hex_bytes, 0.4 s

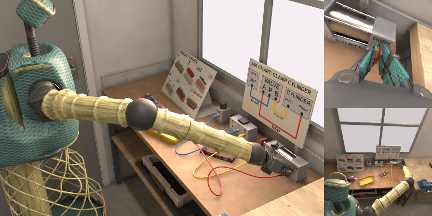R 486 1036 1250, 72 63 31, 45 -7 -89, 15. Camera 1109, -2 49 87, 100 5 0

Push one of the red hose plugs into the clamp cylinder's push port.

86C80986381F819802FF1
